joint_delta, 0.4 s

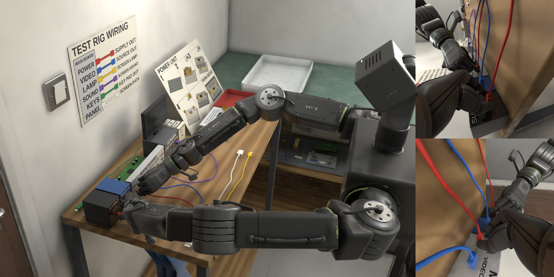R joints 97 8 -131 62 27 1 29, 713 28 39, 77 1 -64, 1 100 3, 3, tips 12 27 105, 14 47 106, 5 38 53, -8 36 47, -18 35 43. L joints 99 30 -132 69 26 13 19, 714 142 40, 77 -1 -64, -2 100 -4, 3, tips 12 -27 105, 14 -48 106, 5 -38 53, -8 -36 47, -18 -35 43. Torso joints 633. Base. Camera 166 880 851, 30 -79 -53, -93 -36 1

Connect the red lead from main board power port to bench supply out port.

R506471461463516520520497t503524490i504477488m500500501r499501499l500500501 L498480487469500514511497t503476491i503523489m500500501r500500500l500500500 B500500500
